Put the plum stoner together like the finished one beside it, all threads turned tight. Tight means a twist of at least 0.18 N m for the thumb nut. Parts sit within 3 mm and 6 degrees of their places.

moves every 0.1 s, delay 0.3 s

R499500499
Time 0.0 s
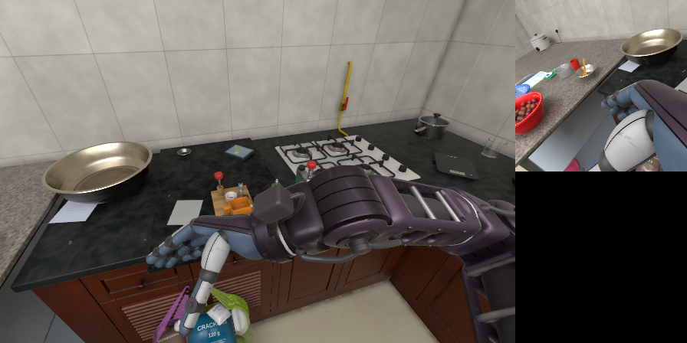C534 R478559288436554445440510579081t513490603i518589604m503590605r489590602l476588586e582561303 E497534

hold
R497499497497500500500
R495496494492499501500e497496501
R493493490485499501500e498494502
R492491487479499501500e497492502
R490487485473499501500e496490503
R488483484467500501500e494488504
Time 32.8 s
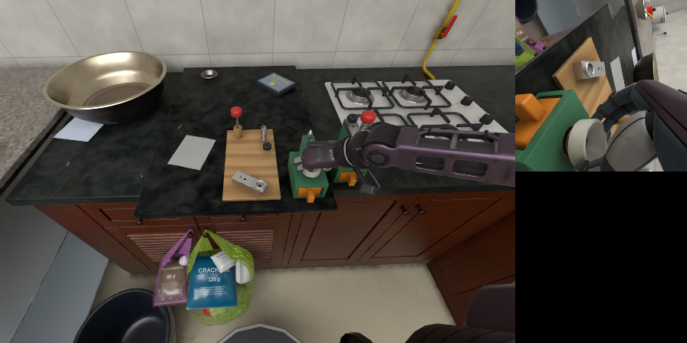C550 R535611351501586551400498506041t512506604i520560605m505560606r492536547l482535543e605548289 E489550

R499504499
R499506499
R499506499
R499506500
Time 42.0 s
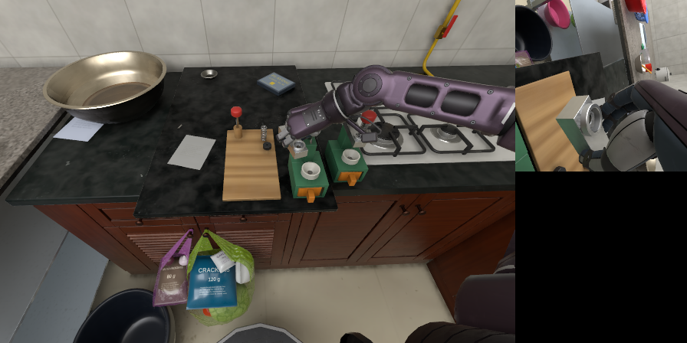C550 R526589356487587548403499474027t513519604i520558605m506559605r491535547l482535543e600542294 E489550

R509507502500508500500
R503510500500504500500
R500507499500502500500
R499503499
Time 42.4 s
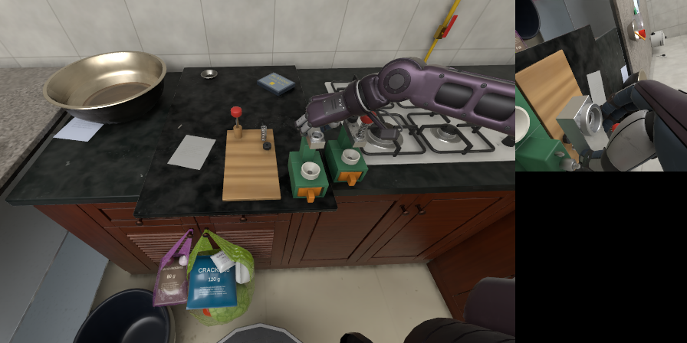C550 R535586357496587550400500493027t513519604i520558605m506559605r491535547l482535543e603542290 E489550

hold
hold
hold
hold
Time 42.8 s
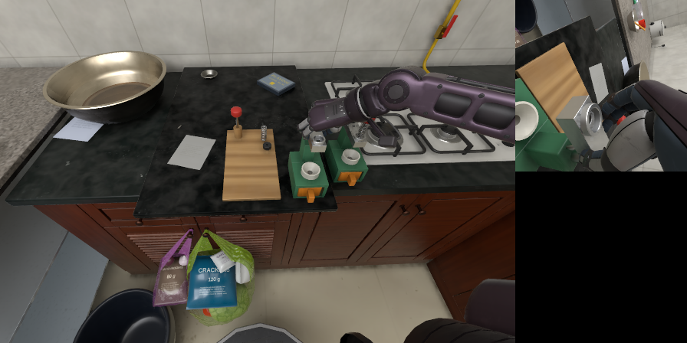C550 R536589358498587550400500497027t513519604i520558605m506559605r491535547l482535543e603543290 E489550

R499500500501499500500
R500501500502499500500
R500501500502499500500
R500502500
R499503499
R499504499t501515497m499492497r500501499
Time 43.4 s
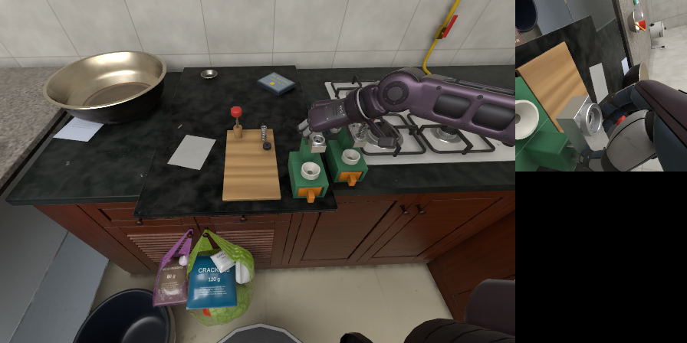C550 R536590358498586551400500496027t513519604i520558605m506559605r491535547l482535543e603543290 E489550

R499504499
R499505499
R499505499e500498500
R499505499
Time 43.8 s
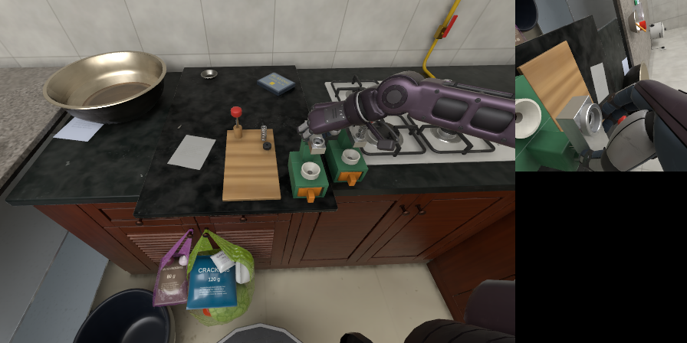C550 R536591358498586551400500496027t513518605i520558605m505558605r491536547l482535543e604544290 E489550

R499504499
R499505499
R499505499
R499505500500499500500
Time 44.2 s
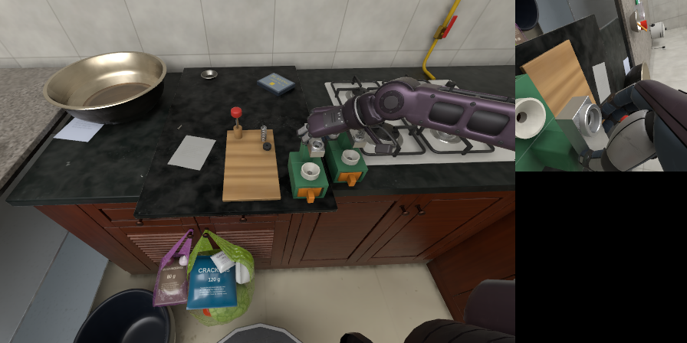C550 R536594358498586551400500496027t513518605i520558605m505558605r491536547l482535543e603544290 E489550

R499505499
R499505499500498500500
R500505499
R500503499t500516496i500492498m500494498
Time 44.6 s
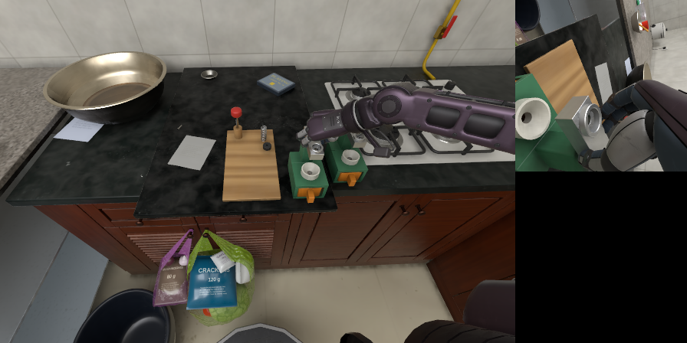C550 R536596358497586551400500495027t513518605i520558605m505558605r491536547l482535543e603545290 E489550

R499501499
hold
hold
hold
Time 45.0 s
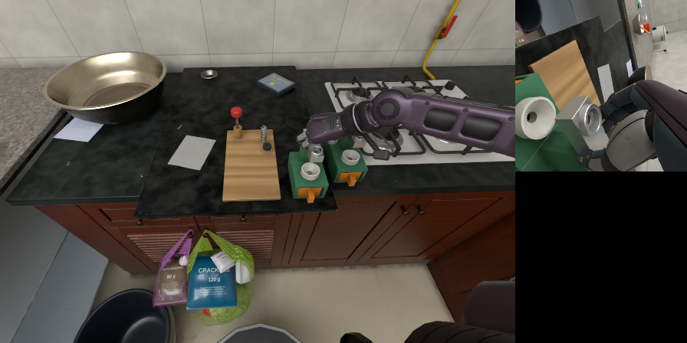C550 R537598358496586551400500494027t513518605i520558605m505558605r491536547l482535543e603545290 E489550

R499500499t500509498i499496499m500496499
Rt500501500i500499500m500499500
Rt500498500i500502500m500502500
Rt500496500i500504500m500504500
Rt500492500i500510500m500510500r500500501l500500501
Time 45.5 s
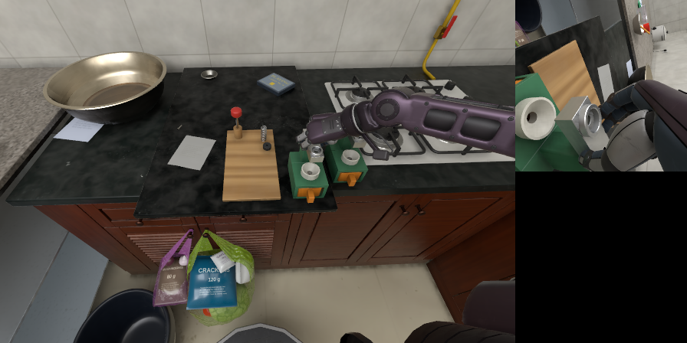C550 R536598358496586551400500494028t513518605i520558605m505558605r491536547l482535543e603545290 E489550

Rr500499503l500499503
Rt500496500m500505500r500498506l501497504
Rr500500504l500499503
R499495499i499500500r500500502
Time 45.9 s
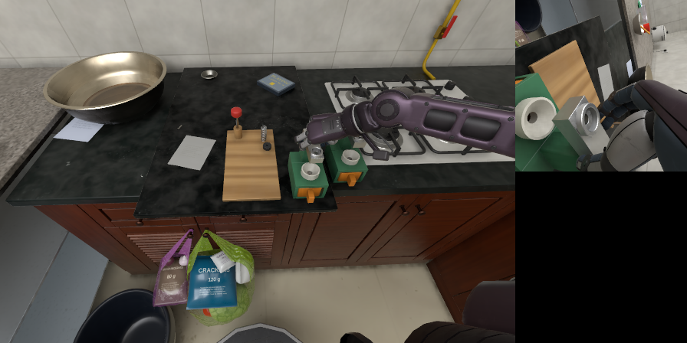C550 R537598358496586551400500494044t513510605i521567606m506567605r491535548l482535544e603545290 E489550

R499485497r500500502l500500501
R500476495t500501500l500500501
R500471494l500500501
R499476494r500500502l501500501
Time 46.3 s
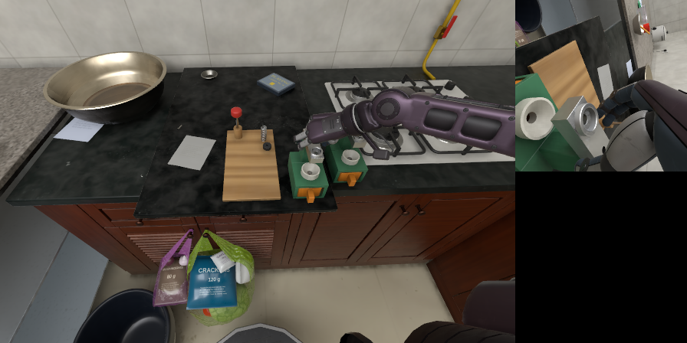C550 R537597358496586551400500494047t513509605i520569606m506568605r492535552l481534547e603545290 E489550

R499486497l501500501
R499496499500499500500l500500501
Rl500500501
hold
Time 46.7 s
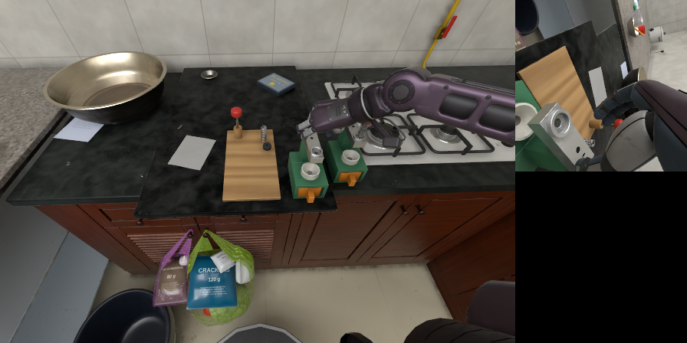C550 R537588356496586551400500494046t513510605i520568606m506568605r492534554l482533548e604543288 E489550

hold
Rt500498500i500503500m500497499
Rt500492501i498509501m499483491
Rt500485500i495516500m499472476
Rt500483498i495516498m500474464l500500501
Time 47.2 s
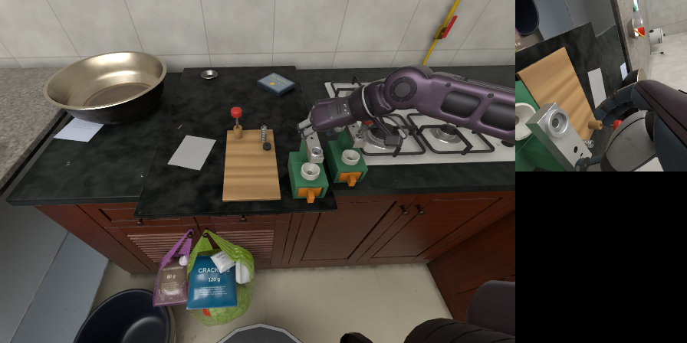C550 R537587356496586551400500493046t513510605i520569606m506568605r492534555l482533549e605543288 E489550

Rt500488497i495510497m501486471
Rt500493498
Rm500499494l501499500
Rm500500496
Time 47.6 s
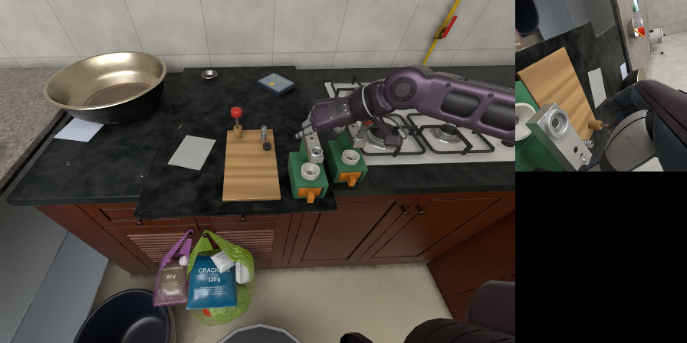C550 R537587356496586551400500493055t513494604i515586605m505538574r492534555l482533550e605543288 E489550

hold
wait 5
R496491500500502500500t500516501i500490500
R492485501499504500500t500517501i500488500
R486487505498507500500t500515501i500489500e492489509
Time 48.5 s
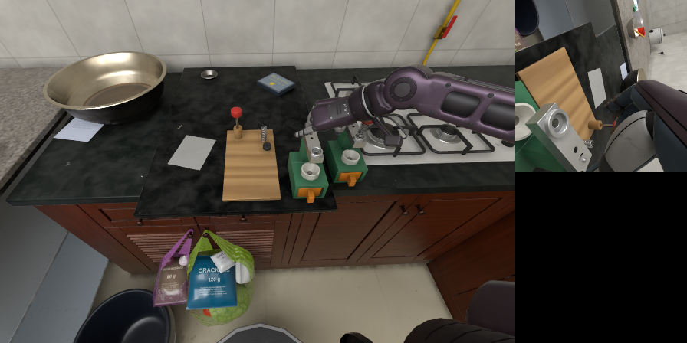C550 R537587356496586551400500493059t513489603i513585605m505536562r492534555l482532550e605543288 E489550

R481496509497511500500i500490500e487485514
R479504512496515499500t500507500i500495500e484487518
R481507513496518500500i500496500e483489518
R484508512495519501500t500502500i500498500e483490517
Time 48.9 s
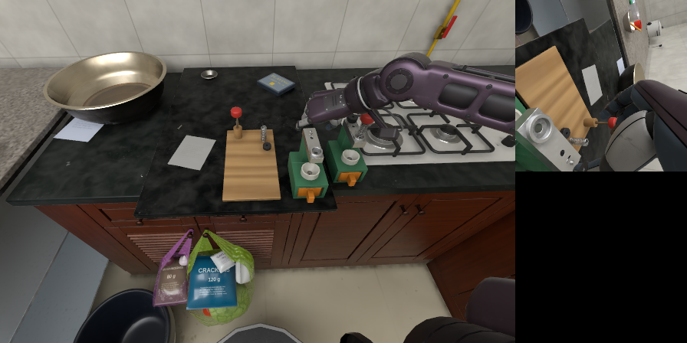C550 R532583358500587549400499502035t513507605i513571606m505536562r492534555l482532550e602539291 E489550

R486507511495520501500t500506499i500492499m500500498r500500499l500501499
R487507511495520501500t500502500i500497500m500500499r500499500l500501500
R488507510496520502500t500500501i500501500m500500501
R489507510496519502500t500498500m500500501r500500501l500500501
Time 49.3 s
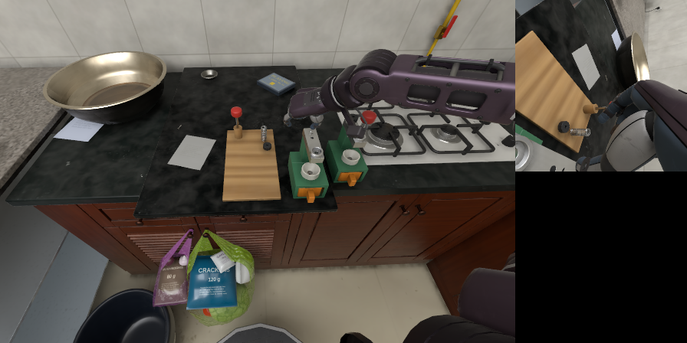C550 R527586362510590543403500523028t513511604i513567605m505536562r492534555l482532550e596536297 E489550

R490507510496520503500t500499500
R491507510495520503500
R491507509496520503500
R491506509496519503500
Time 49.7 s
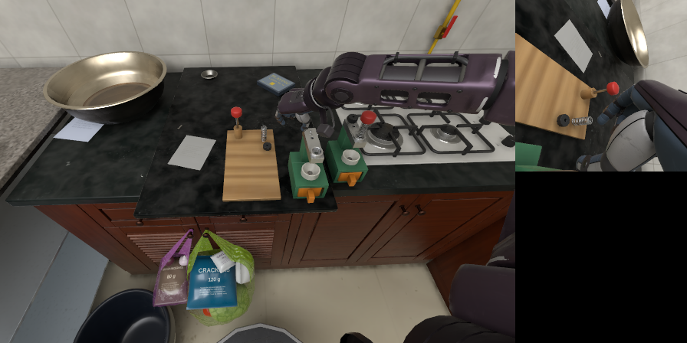C550 R523589367518593534412500547026t513512605i513566605m505536562r492534555l482533550e590534303 E489550

R492506509496519504500e483499511
R492506509497520504500
R493507509497520504500
R493507509497519504500
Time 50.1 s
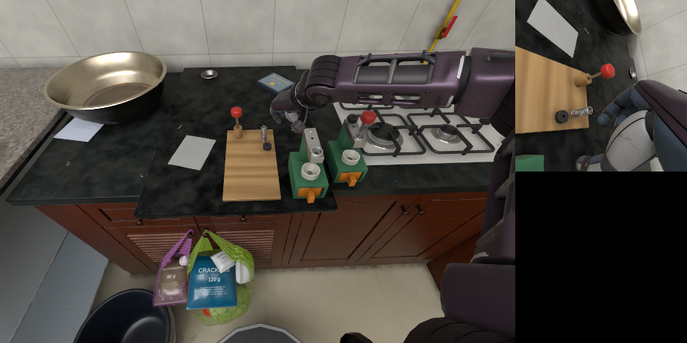C550 R520593371521596521430500571026t513512604i513566605m505536562r492534556l482533550e581534309 E489550

R493507509497519504500
R493507509498519504500
R493508509498520505500
R494507509499520505500
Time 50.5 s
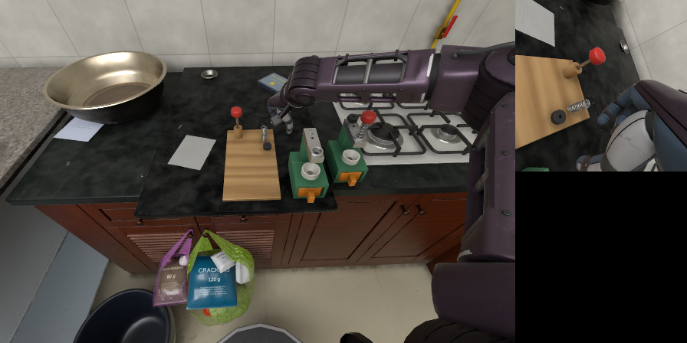C550 R517596374520597511450500587026t513512604i513566605m505536562r492534556l482533550e575535313 E489550

R494508509499519505500
R494509509500519505500e483503507
R493510509499519505500e482505507
R493510509500519505500
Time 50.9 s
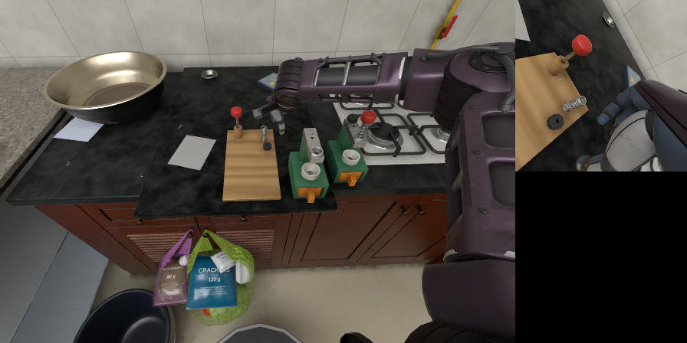C550 R515599378515599504475500597026t513512604i513566605m505536562r492534556l482533550e569537316 E489550

R493511510500519505500
R494513510501520505500
R494516510501519505500
R494520510501518505500
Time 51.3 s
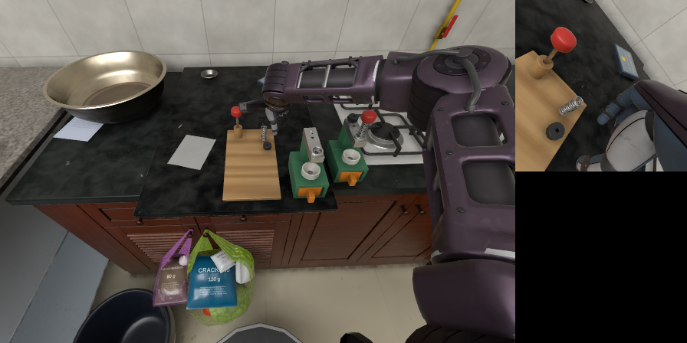C550 R513603382508600500501500600026t513512604i513566605m505536562r492534556l482533550e562540319 E489550

R494523510501516504500
R496524507501511503500
R497521504501506501500
R499513500
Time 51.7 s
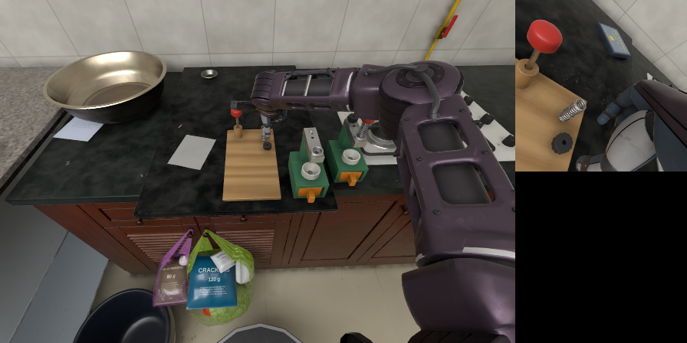C550 R510611387501600499525500597026t513512604i513566605m505536562r492534556l482533550e554546322 E489550

hold
hold
R499499499
hold
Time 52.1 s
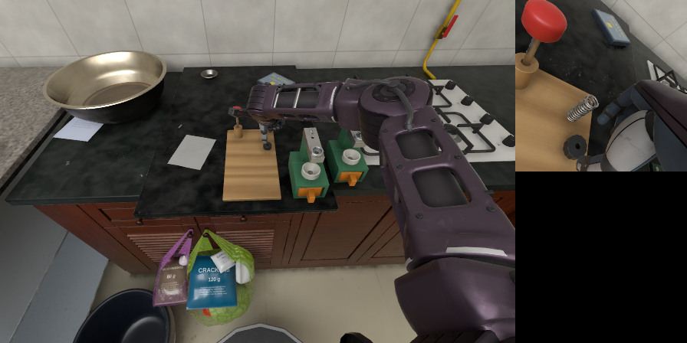C550 R510617388500600500531500595026t513512604i513566605m505536562r492534556l482533550e552550322 E489550

R499503500e498499500
R499510500
R499516500
R499518499
R499517499
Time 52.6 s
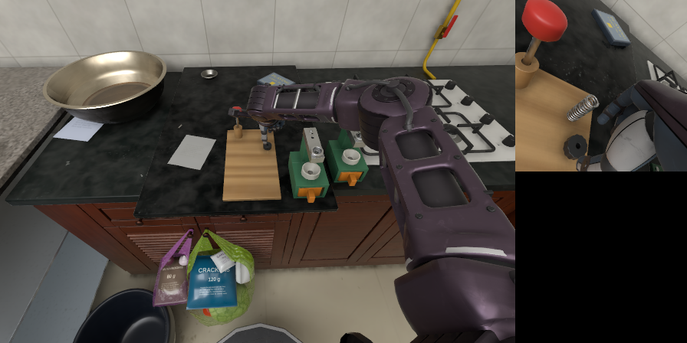C550 R510617388500600500531500595026t513512604i513566605m505536562r492534556l482533550e551551322 E489550

R500515499
R500510499
R499505499
R499501499
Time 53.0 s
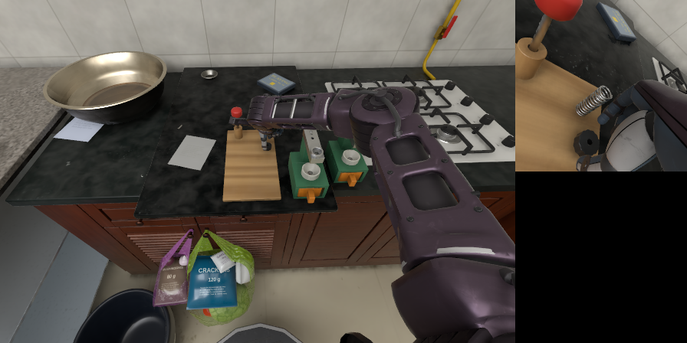C550 R510625388500600500531500595026t513512604i513566605m505536562r492534556l482533550e549556322 E489550

hold
hold
hold
hold
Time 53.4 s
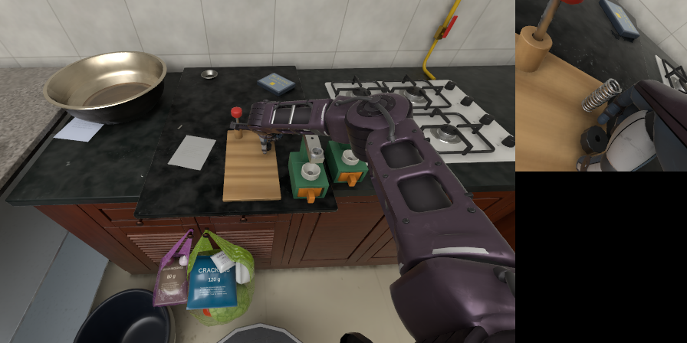C550 R510627388500600500530500595026t513512604i513566605m505536562r492534556l482533550e549557322 E489550

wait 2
Rt500505500i500495500
hold
Rt500505500i500495500
Rt500504500i500495500
Rt500504500i500495500
Rt500504500i500495500
Rt500504500i500495500
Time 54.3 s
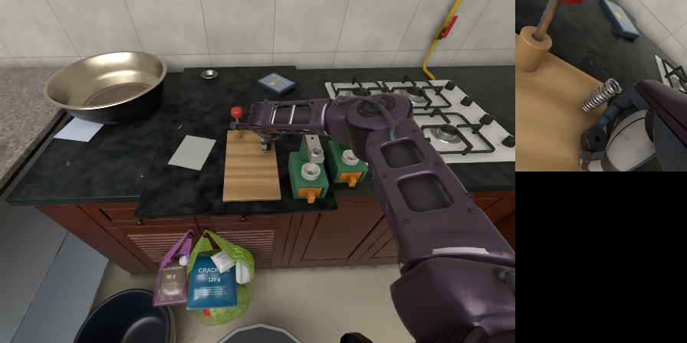C550 R510627388500600500530500595018t513518604i513560605m505536562r492534556l482533550e549557322 E489550

Rt500504500i500495500
Rt500503499i500496499
Rt500508498i501492498m500500498r500500498l500500498
R500499499t501512497i502488496m500500497
Rr500500497l501500498
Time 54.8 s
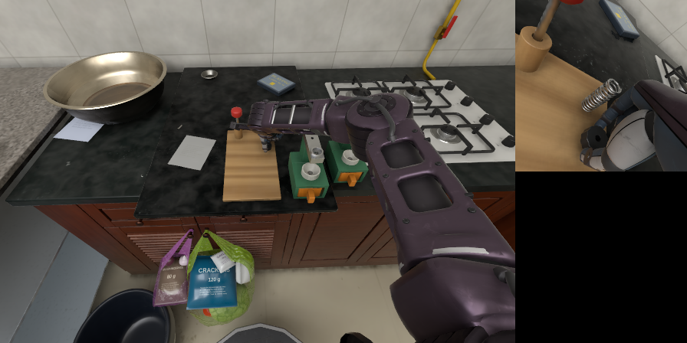C550 R510627388500600500530500595013t513521605i513556606m505536562r492534556l482533550e549557323 E489550

R500492499t501513497i502488497m500500497l501500498
R499481498500499500500r500500498
R501471497500495500500m500500497r500500498l500500498e512479500
R504466495500489500500
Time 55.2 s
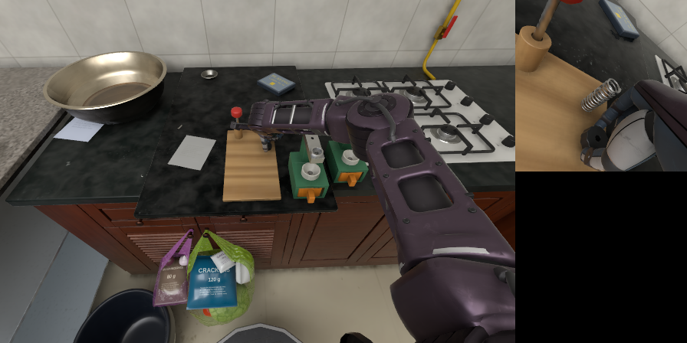C550 R510627388500600500530500595012t513521604i513555605m505536559r492534553l482533548e549556322 E489550

R507466494500484500500i501488496m500500497r500500498l500500498
R508470493500481500500
R508475492500480500500m500500498r500500498l500501498
R508479492500479500500
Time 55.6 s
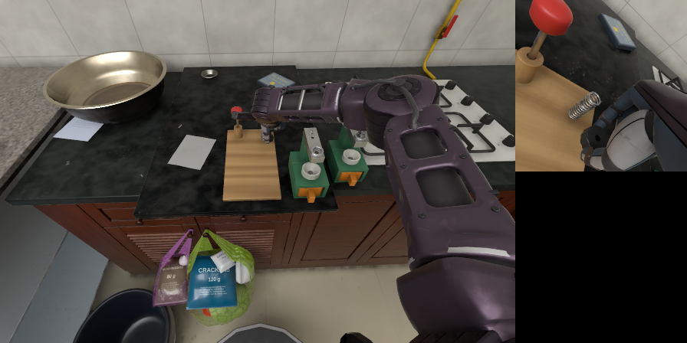C550 R512614387500600500518500598012t513522604i513555606m505537556r492534551l482533546e557548321 E489550

R508481492500479501500
R508482492500479501500m500501499r500501499l500501499
R508484492500480500500e520491491
R509485492500479500500
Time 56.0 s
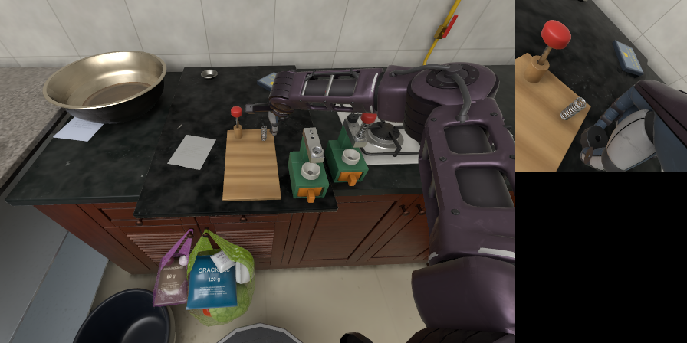C550 R515606384500600500491500600012t513521604i513555605m505536554r492534549l482534544e567543318 E489550

R509485492499479500500
R509485492499479500500t502513497r499501499
R509485492500479500500
R509486491500479500500
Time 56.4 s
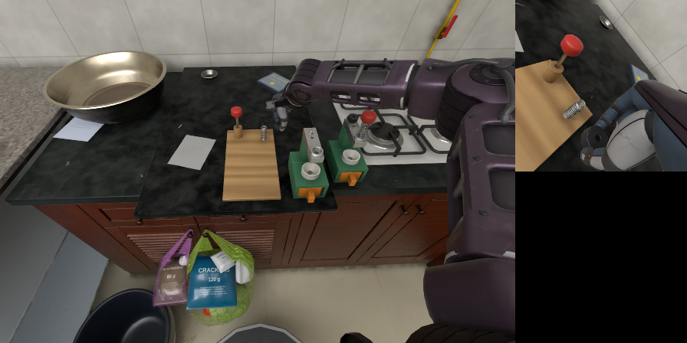C550 R518601382500600501467499594012t513521604i513555605m505537553r492535548l482535543e573541315 E489550

R510487490500479500500
R511487490500479500500
R511486490500479500500
R512485489500479500500
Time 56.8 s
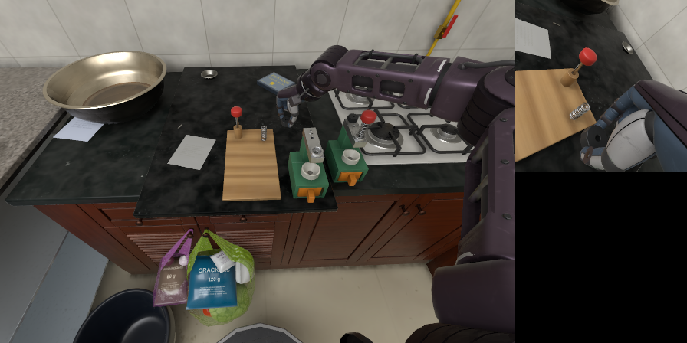C550 R522594379500600500439500580012t513521605i513555605m505537553r491535547l482535543e581541311 E489550

R514485488500479500500
R516485486500479500500e511500492
R518487484500481500500
R519491483500485500500
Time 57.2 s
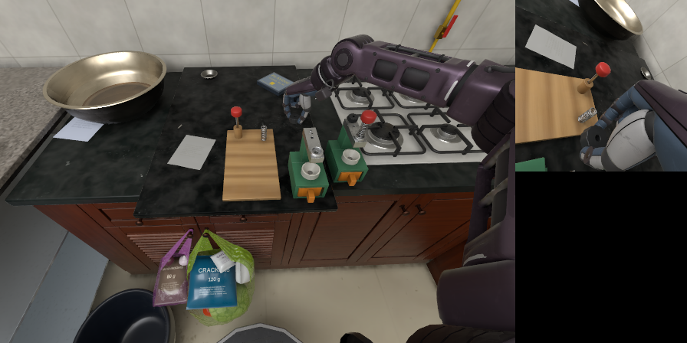C550 R527589375500600500420499560012t513521605i513555605m505537553r491535547l482535543e586543308 E489550

R517500486500490499500
R510509491500494499500
R503512496
R500509498t500513497r500501499
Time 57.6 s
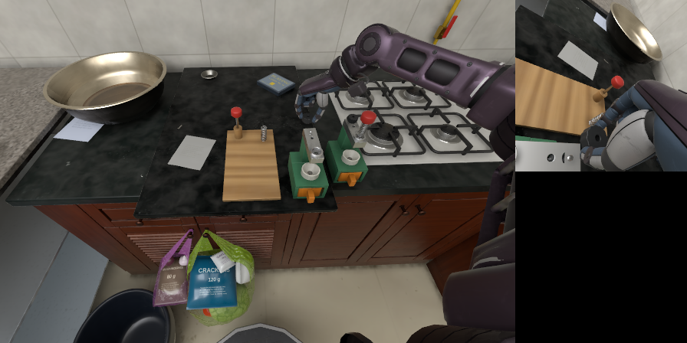C550 R535586369500600501409499542012t513521605i513555605m505537553r491535547l482535543e590544304 E489550

hold
hold
hold
R500501499
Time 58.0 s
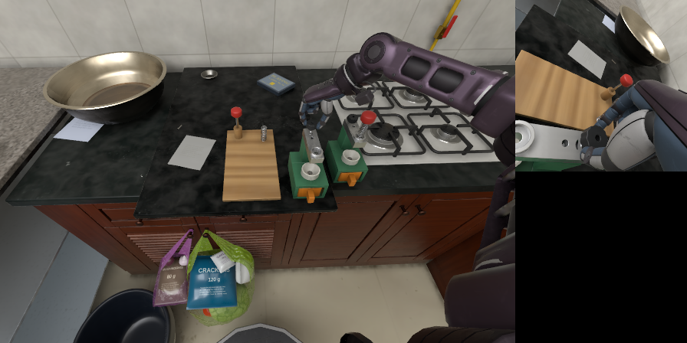C550 R536590368500600500408500539012t513522605i513555605m505537553r491536547l482535543e591545304 E489550

R500502500
R500504500
R500504499
R499505499
R499505499
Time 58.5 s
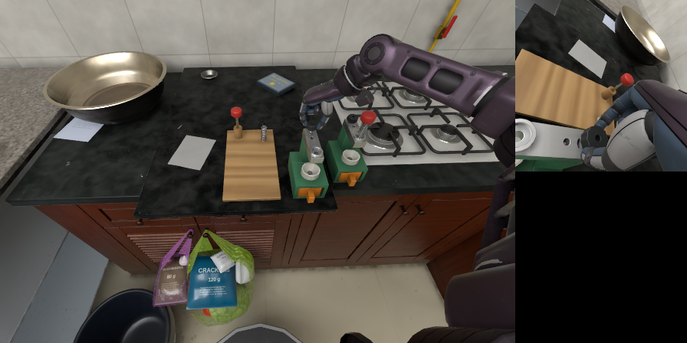C550 R536591368500600500408500540012t512522605i513555605m505537553r491536547l482535543e591546304 E489550

R499504499
R499499499
hold
hold
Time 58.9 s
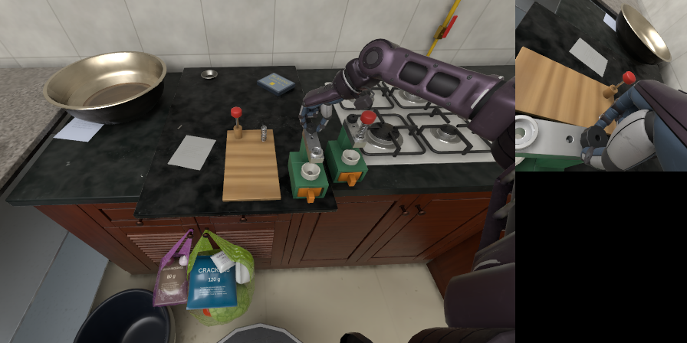C550 R536593368500600500408500540012t513522605i513555605m505537553r491536547l482535543e591546304 E489550

hold
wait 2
R500500499500503500500
R500500499500519500500
R500500499500537500500
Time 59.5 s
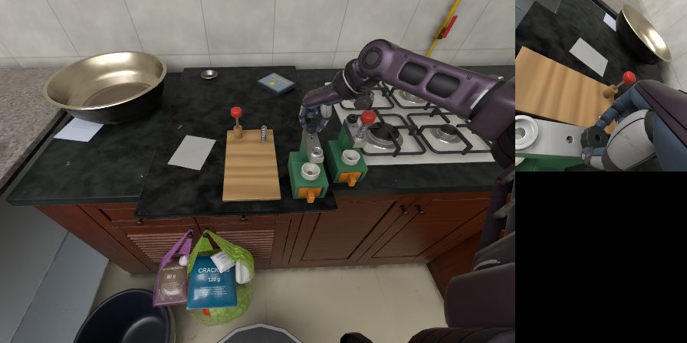C550 R536592368500600500408500540012t512522605i513555605m505537553r491536547l482535543e591546304 E489550

R500500499501548500500
R500500499501550500500
R500501500500552500500
R500501500500556500500e489490509
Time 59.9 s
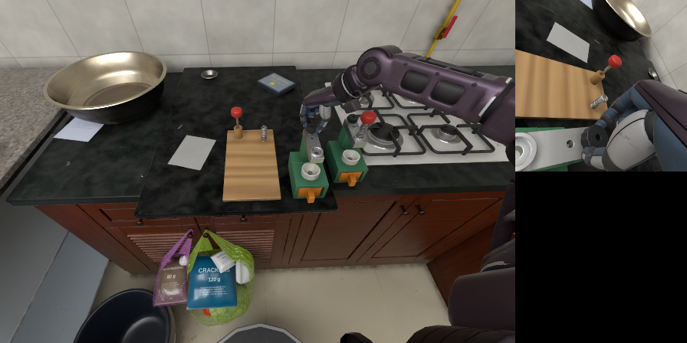C550 R536592368501600500431500572012t512522605i513556605m505537553r491536547l482535543e595544301 E489550

R501500500500559500500
R500500500501559500500e470481521
R500499499501550499500e467474519
R501497499501529499500e478476510
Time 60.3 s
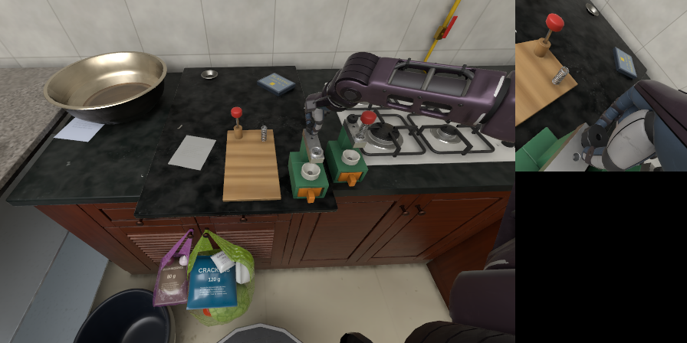C550 R536593369500600500495500600012t512523605i513556605m505537553r491536547l482535543e591540303 E489550

R501496499
R501496499500502500500e496491500
Re498493499
hold
